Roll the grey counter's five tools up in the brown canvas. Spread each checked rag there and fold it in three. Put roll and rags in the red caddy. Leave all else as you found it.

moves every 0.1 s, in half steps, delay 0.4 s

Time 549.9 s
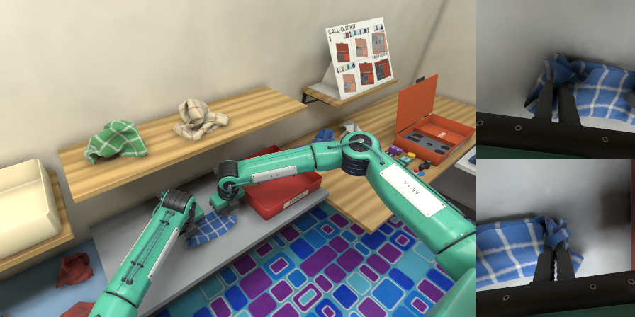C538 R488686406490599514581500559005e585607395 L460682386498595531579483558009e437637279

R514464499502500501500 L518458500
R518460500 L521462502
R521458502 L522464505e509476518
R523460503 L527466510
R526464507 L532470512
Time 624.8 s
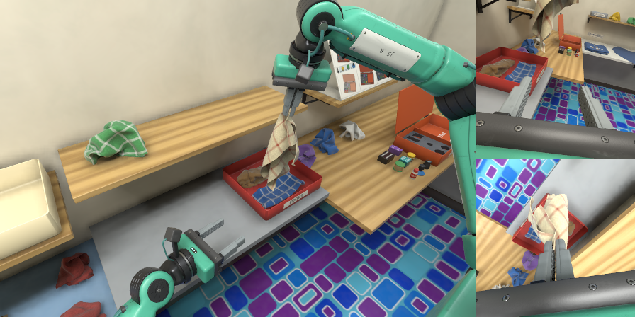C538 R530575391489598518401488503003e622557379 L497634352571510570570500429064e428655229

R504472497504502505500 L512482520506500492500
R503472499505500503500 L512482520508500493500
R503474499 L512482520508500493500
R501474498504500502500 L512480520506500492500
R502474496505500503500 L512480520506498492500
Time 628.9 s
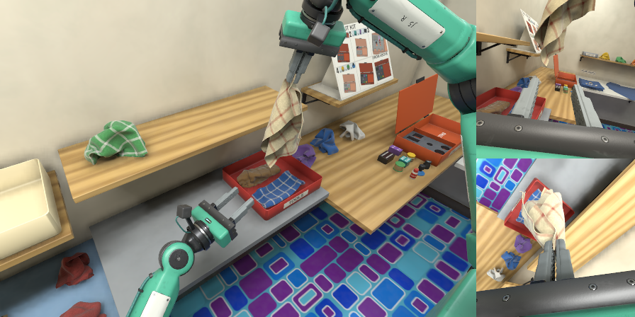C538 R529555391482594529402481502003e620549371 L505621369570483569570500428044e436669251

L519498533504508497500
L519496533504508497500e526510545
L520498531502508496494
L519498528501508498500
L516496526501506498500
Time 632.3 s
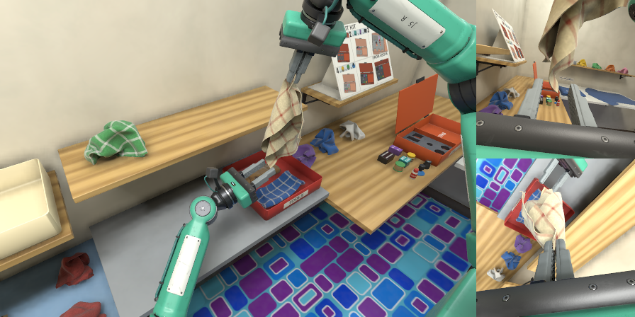C538 R530555391482594529402481502003e620549371 L523618394581474552554500416035e455674285

L503498499
hold
L501498498500500500490
hold
L502498496500500500491
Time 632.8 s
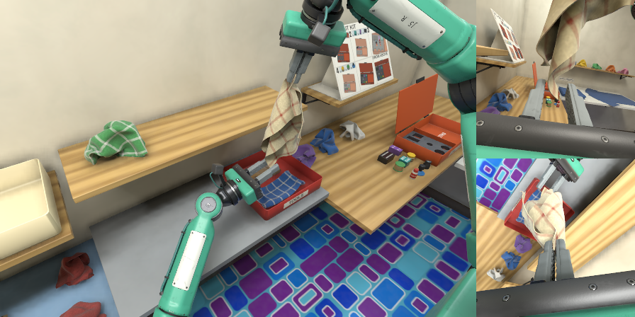C538 R530555391482594529402481502003e620549371 L526617396582474552554500416028e457673288

hold
hold
hold
hold
hold
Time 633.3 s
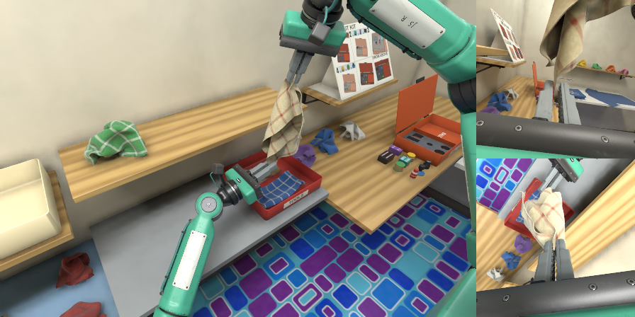C538 R530555391482594529402481502003e620549371 L526617396582474552554500416009e457673288

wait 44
L499498497500500500495
hold
L501498498
hold
hold
hold
hold
hold
hold
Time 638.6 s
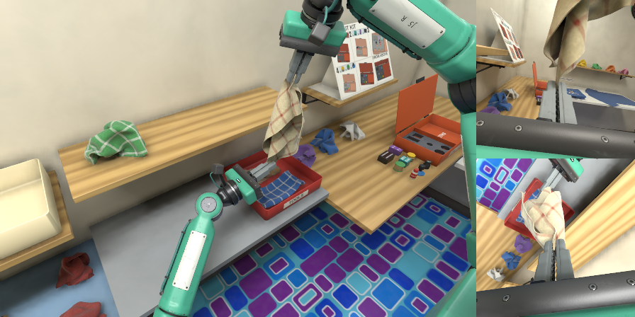C538 R530555391482594529402481502003e620549371 L526617396581474552554500416002e457673288

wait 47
R510502498503494504500 L493498492497498505500
R519504499505488507500 L484498487494498511500
R526506498506486510500 L482496486493500512500
R526508498506484510500 L485496485493500512500
R525508500506482510500 L482496486493498512500
R523510499506482510500 L481494485493498512500e467458485
R524512497506482510500 L479494484493498514500
R526514498506482510500 L479490484492498516500
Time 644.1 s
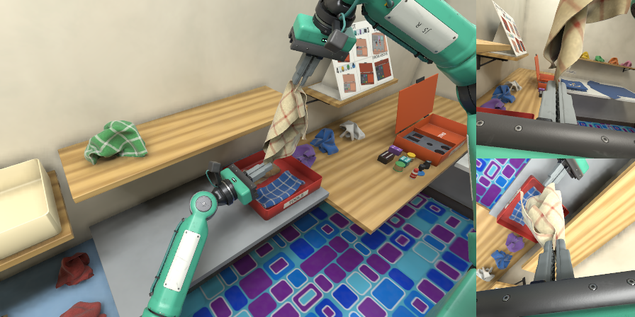C538 R534557391474592531403475492003e627551373 L523617394583482554554500416002e452669285

R525516500508480511500 L480490483492498516500
R525516500508480511500 L480490483492498516500
R525518500508480511500 L480488483492498516500
R526520498508478511500e550538513 L480486483492500516500
R524522497508478511500 L482486483492500516500
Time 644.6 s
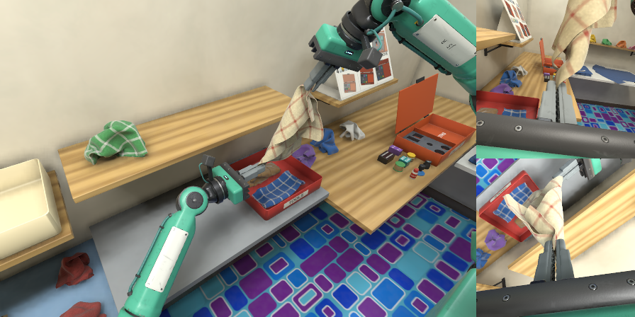C538 R540561392460586531409467474003e641558378 L517615390583498556556501417002e443657280

R523524499508478511500 L483482482491498518500
R522526498510478512500 L483482482491498518500
R520528497509478514500 L483482482491498518500
R520528497509476514500 L483480482491498518500
R517530498509476514500 L484478483491498518500
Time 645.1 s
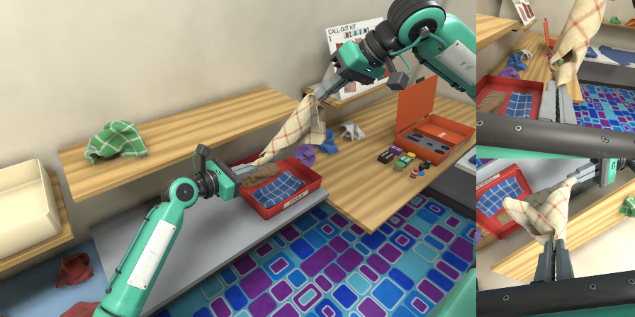C538 R547568392444578527422460452003e658572383 L511612386580517557557503418002e435642275

R515530497509476514500 L486478484488498519500e495442497
R514532496510476512500 L488476485488498519500e496442495
R513532498510476512500 L488474485491498518500
R509532496509476514500 L489476483490498519500
R507534495509476514500 L491476484490498519500
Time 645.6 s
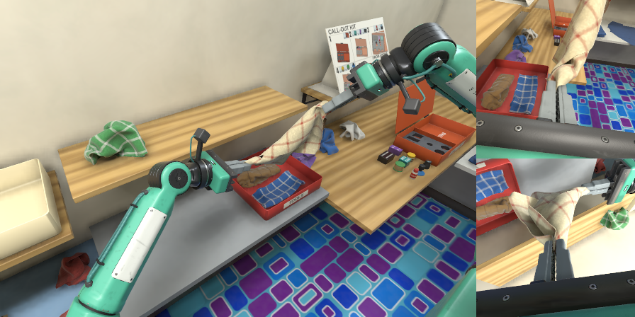C538 R552575392430569520438457434003e669584385 L507608382575534556558505419002e433631273

R506536494509476514500 L494474486490498519500
R503536495509476514500 L494474486490498519500
R500536496510474512500 L494472486491496518500
R498536495510474512500 L496472486491496518500
R497534492509476514500 L498474487490498519500
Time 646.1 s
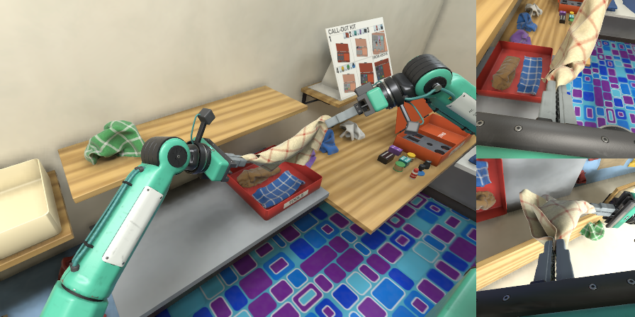C538 R555586392418557507463457417003e681600384 L503601378565554553559507420002e433613273

R495534493510476515500 L499474488490498519500e519446510
R493534492510476515500 L501474489491498518500
R491534491509476514500e505518498 L501476489489498517500
R487532491510476512500 L501476489488498519500
R487532491510478512500 L503476490490498519500
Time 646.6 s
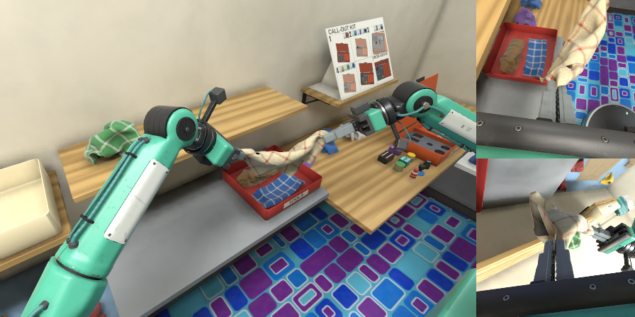C538 R554597391411546491490462408003e686610383 L502594375553570549560510421002e437599275

R485532490509478514500 L506478489491498518500
R485530490509476514500 L507478490492498516500
R482528491510476512500 L506480492492498516500
R481526490510478512500 L506480492491498518500
R479526489508480511500 L508480493491496518500
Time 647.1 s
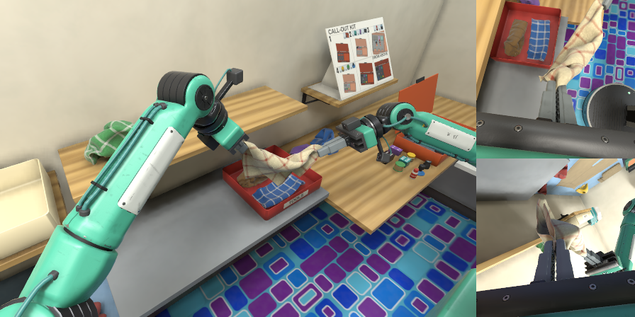C538 R551606389410535475515470406003e687616383 L503588373539582541560512421002e443587278

R481524490508480511500 L510482494492496516500
R480522487508480511500 L510484494492498516500
R477522488508480511500 L510486494493500514500
R479520489508480511500 L510486494493498514500
R479518489508482511500 L510488494493498514500e533470511
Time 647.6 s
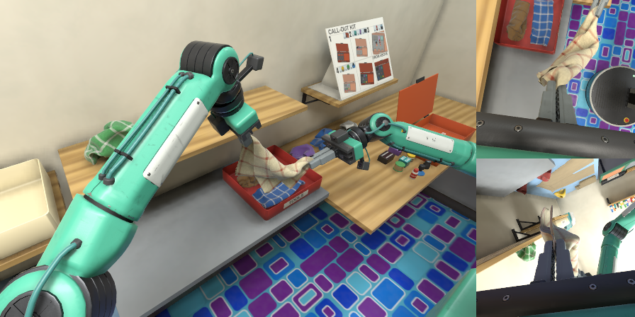C538 R546614387413528459537481409003e681620387 L505583372524591535560514421002e451577282

R479518489509482509500e466510521 L512488495493498514500
R479516489507484508500e465508520 L512488495495498513500
R479514489507484508500e466512518 L512492495495498513500
R481514490507484508500e466512518 L509492496493498512500
R482510491505486507500 L510492498494500511500
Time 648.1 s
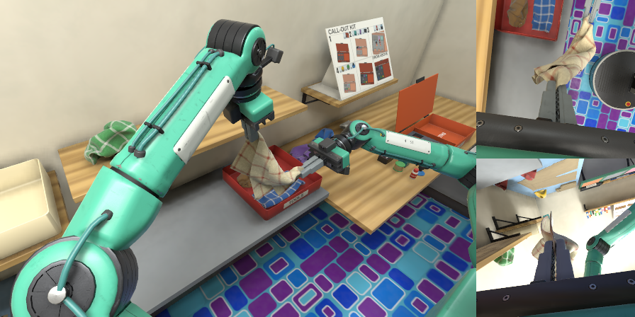C538 R541620385419523447553491416003e675624391 L508580372512595528559516421002e458571285

R489504492502492505500 L506496497497500505500
hold
hold
hold
hold
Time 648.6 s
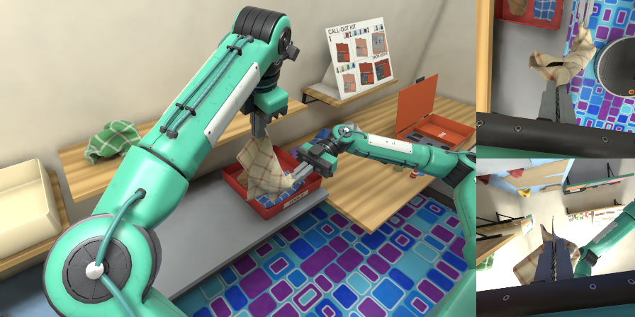C538 R536624383426520436565500424003e666626396 L511578372501597523558518420002e466565288

hold
hold
R497498496
hold
hold
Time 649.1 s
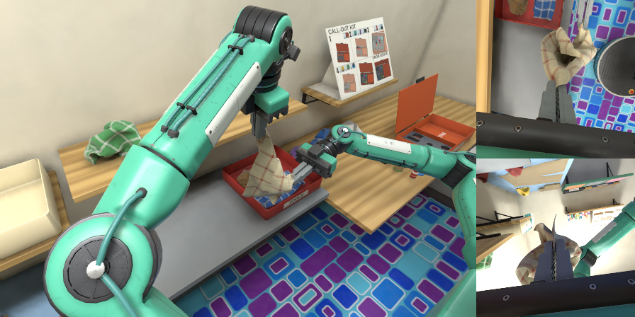C538 R535624383425520436565500424003e666626396 L511578372501597523558518421002e466565288

hold
hold
R500498496501500498512
hold
hold
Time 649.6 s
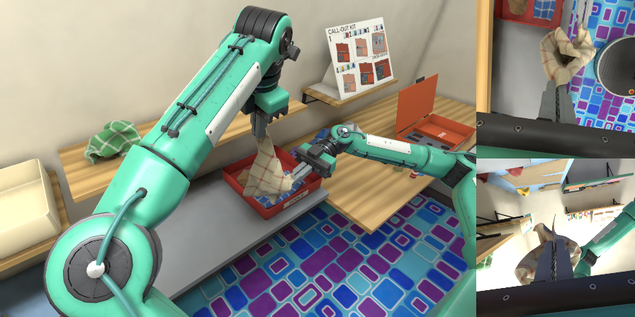C538 R535624383425520436565500424003e665626396 L511578372501597523558518421002e466565288

R499498497
R499498497502500501515
hold
R499498497500500500500
hold
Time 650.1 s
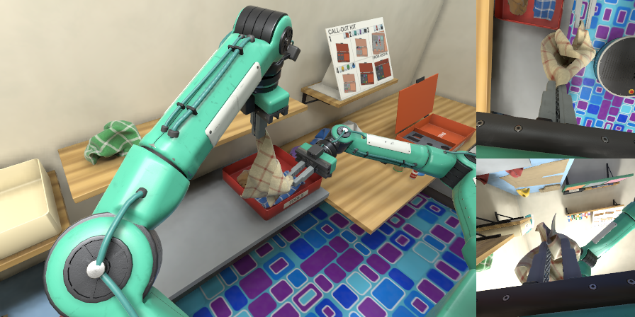C538 R535624383426521436565500424015e665626396 L511578372501597523558518421002e466565288

R501498498500500500510
R504498500
R511500506500500500506
R519500512
R525500518500500500504
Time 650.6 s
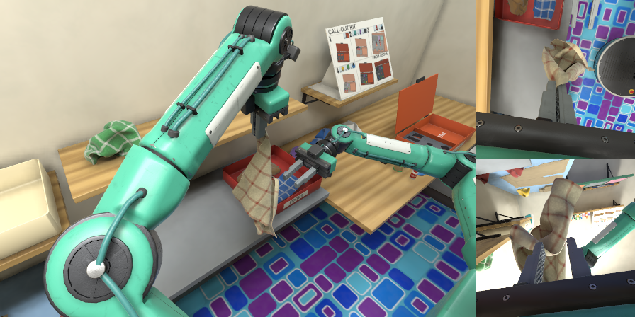C538 R535624383426521436565500424039e665626396 L511578372501597523558518421002e466565288

R531500523
R535500528500500500504
R537498529
R539500530
R537502529
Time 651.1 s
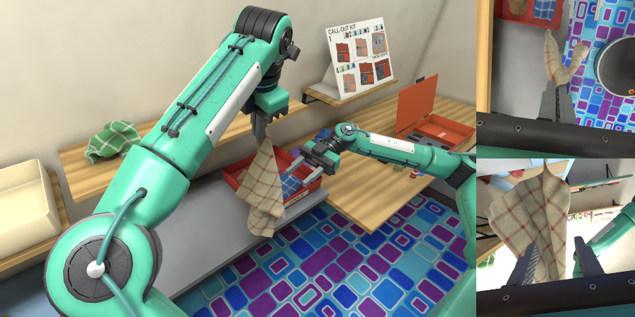C538 R541624388425520437565500424050e669627394 L511578372501597523558518421002e466565288

R536500526500500500504
R531498523
R523498517e506494497
R516500513
R511498506
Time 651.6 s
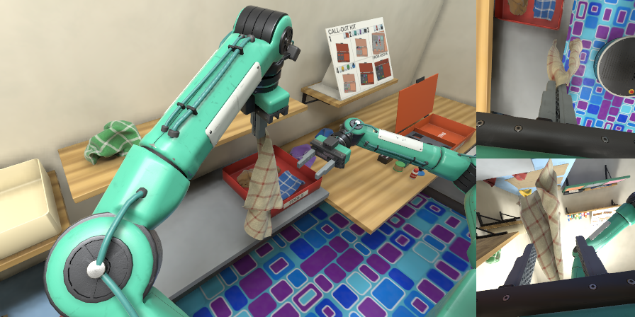C538 R552625397425520437565500424058e675628391 L511578372501597523558518421002e466565288

hold
R499498497
hold
hold
hold
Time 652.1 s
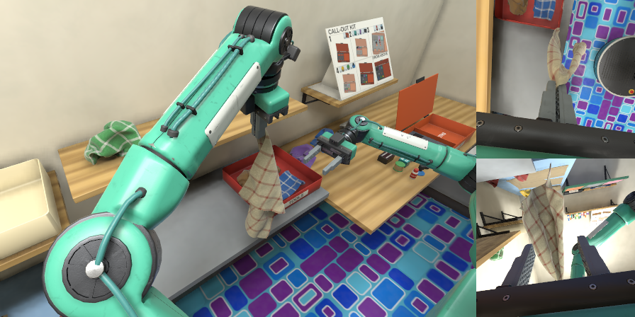C538 R556625400425520437565500424058e677627390 L511578372501597523558518421002e466565288

hold
hold
hold
hold
hold
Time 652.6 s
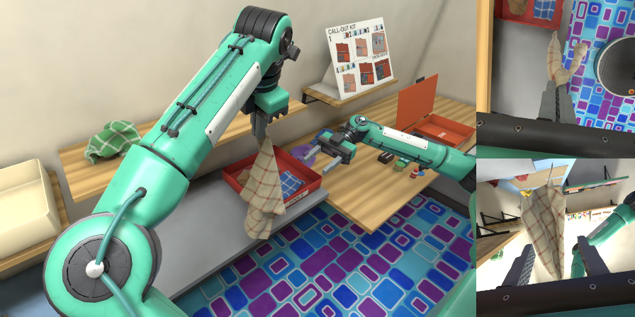C538 R556625400425520437565500424058e677627390 L511578372501597523558518421002e466565288

hold
hold
hold
hold
hold
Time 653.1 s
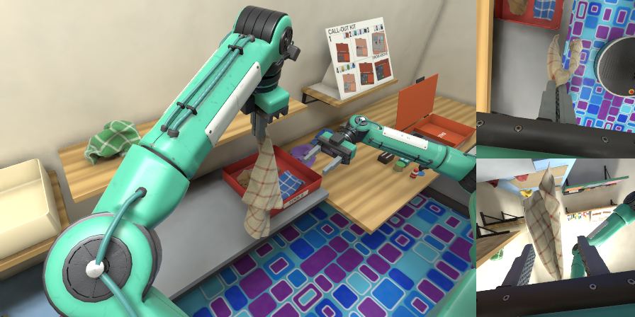C538 R556625400425520437565500424058e677627390 L511578372501597523558518421002e466565288

hold
hold
hold
hold
hold
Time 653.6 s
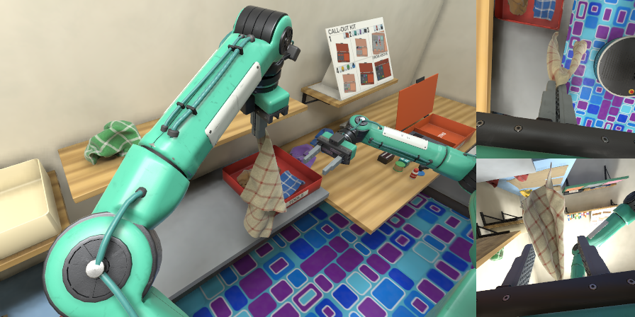C538 R556625400425520437565500424058e677627390 L511578372501597523558518421002e466565288

hold
hold
hold
hold
hold
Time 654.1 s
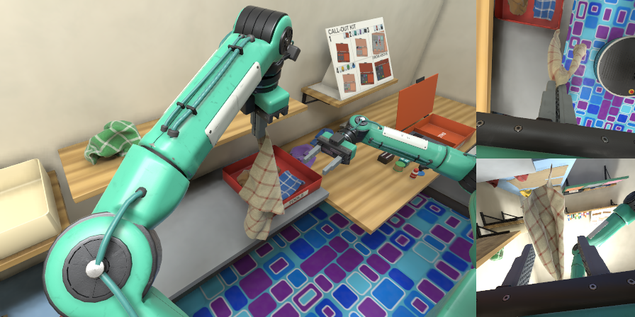C538 R556625400425520437565500424058e677627390 L511578372501597523558518421002e466565288

hold
hold
hold
hold
hold
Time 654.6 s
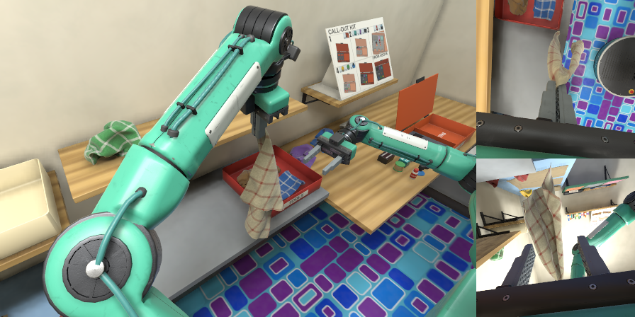C538 R556625400425520437565500424058e677627390 L511578372501597523558518421002e466565288

hold
hold
hold
hold
hold
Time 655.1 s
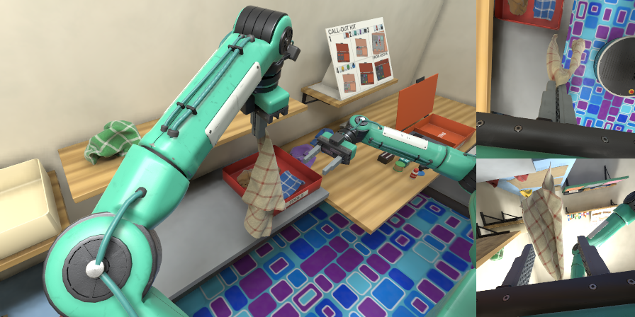C538 R556625400425520437565500424058e677627390 L511578372501597523558518421002e466565288

hold
hold
hold
hold
hold
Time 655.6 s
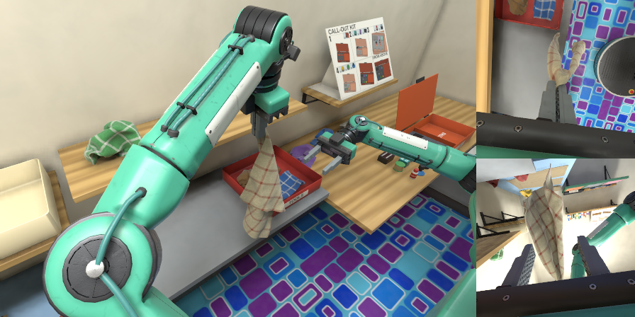C538 R556625400425520437565500424058e677627390 L511578372501597523558518421002e466565288

hold
hold
hold
hold
hold
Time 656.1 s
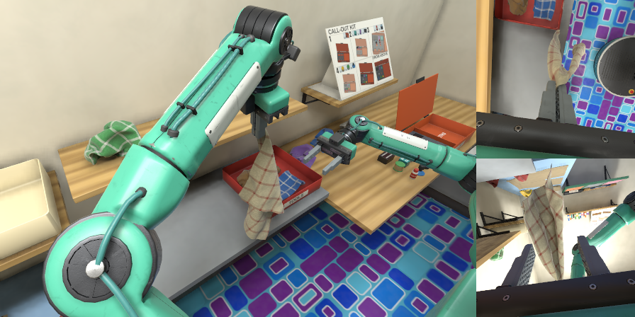C538 R556625400425520437565500424058e677627390 L511578372501597523558518421002e466565288

hold
hold
hold
hold
hold
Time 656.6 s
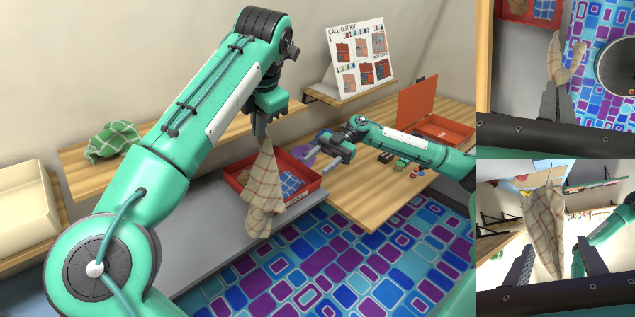C538 R556625400425520437565500424058e677627390 L511578372501597523558518421002e466565288

hold
hold
hold
hold
hold
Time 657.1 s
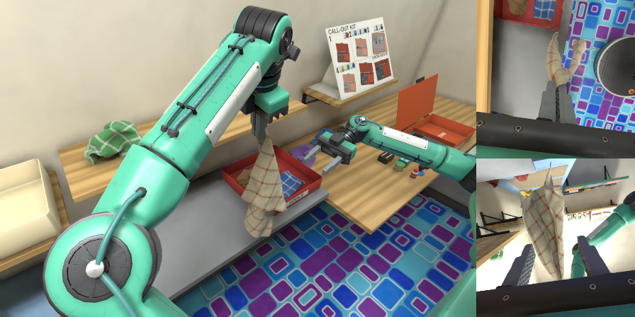C538 R556625400425520437565500424058e677627390 L511578372501597523558518421002e466565288

hold
hold
hold
hold
hold
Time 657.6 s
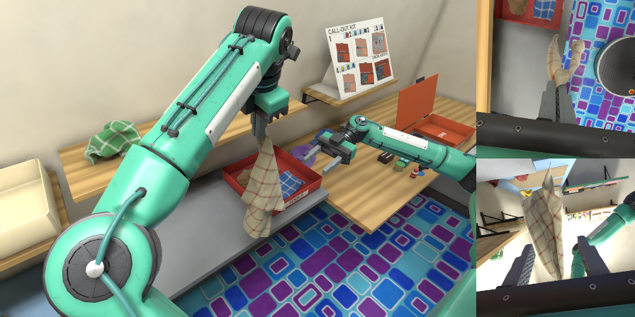C538 R556625400425520437565500424058e677627390 L511578372501597523558518421002e466565288

hold
hold
hold
hold
hold
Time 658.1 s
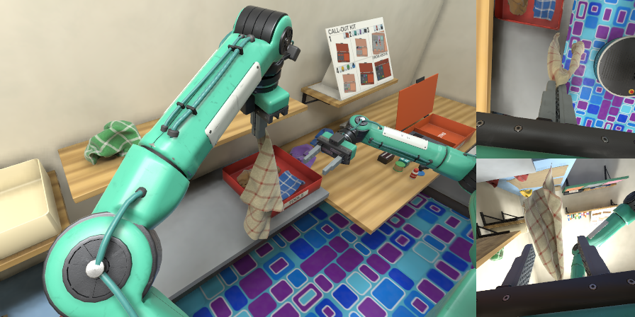C538 R556625400425520437565500424058e677627390 L511578372501597523558518421002e466565288

hold
hold
hold
hold
hold
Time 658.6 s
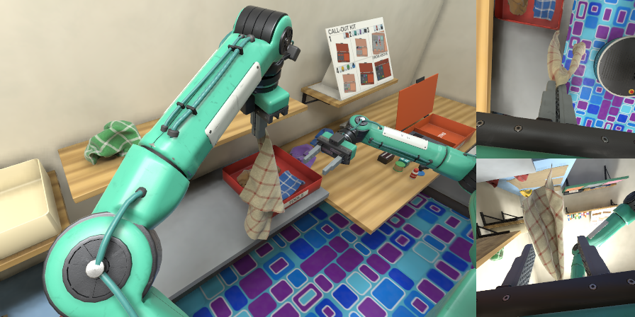C538 R556625400425520437565500424058e677627390 L511578372501597523558518421002e466565288

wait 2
R500498496500500500492 L501498498500494500500
L502498501499488497500
L502498501500484496500
R499498497501502498500 L500500500500482496500
R499498497501504498500 L499500502499482497500
R499496497503504499500 L501498503500482496500
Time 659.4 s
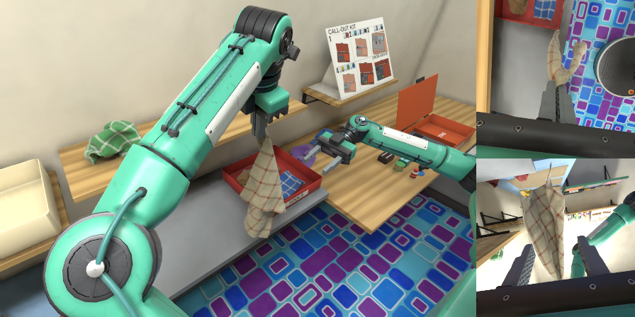C538 R556625400425520437565500424050e677627390 L511578372500597522561518423002e467565288

R501498498503504499500 L503498504500480496500
R501498498501506498500 L503500504500478496500
R503498499501508498500 L503500504500478496500
R504498497501510498500 L503498504500478496500
R504498497502510496500 L503498504500476496500e509492500
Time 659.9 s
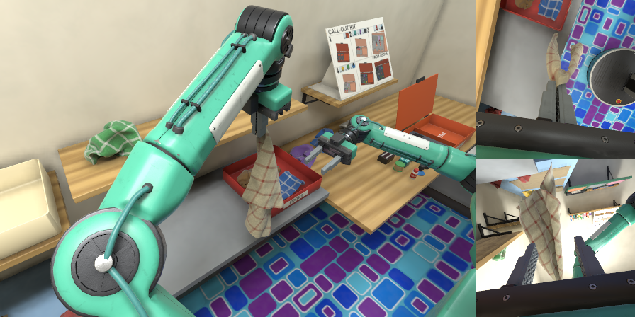C538 R556625400424521439563500422050e678627389 L512578374501597522574514434002e468564289

R503500499502510496500 L501498503501474494500
R502498501502512496500 L501498503501474494500
R501500498502512496500 L502500505501474494500
R503498499502512496500 L502500505501472494500
R504498500502512496500 L502500505501472494500
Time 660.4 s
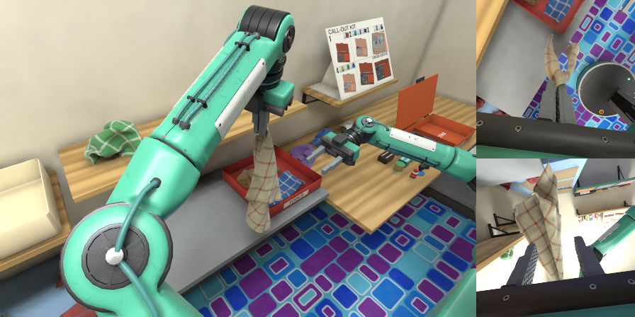C538 R556625401420524445557500418050e681626387 L512578376500598522586511450002e470563290

R504498500502512496500 L502500505499472493500
R503498499502512496500 L503500506498472495500
R503498499502512496500 L503500506500470496500
R503498499502510496500 L503498506501470494500e512494502
R504498497502510496500 L502498505502470492500
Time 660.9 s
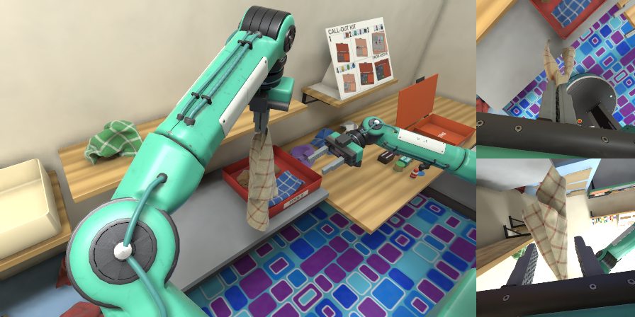C538 R557626402415527456546499411050e686625384 L513579378500597523597505477002e472562290

R503498499502512496500 L502500505499468493500
R504498500502514496500 L502500505499468493500
R504500500502514496500 L503498506501468494500
R503500499502512496500 L503498506501468494500
R503498499501510498500 L502500505502468492500
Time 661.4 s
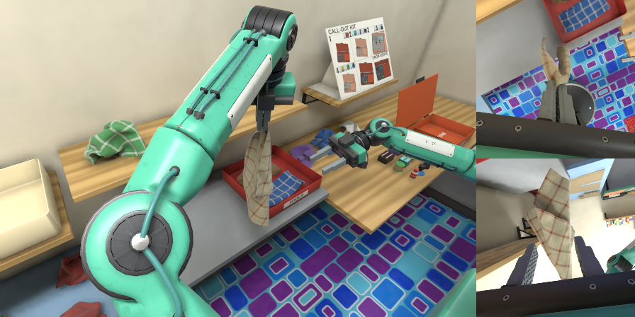C538 R558626402411531465536499407050e690624381 L514579381499597523600499506002e475561292

R503498499501510498500 L501500507502468492500e513496505
R503498499502512496500 L502500505499468493500
R504498500502512496500 L506500506499466493500
R504500497502510496500 L503500506501468494500
R501500498501506498500 L501498503500482496500
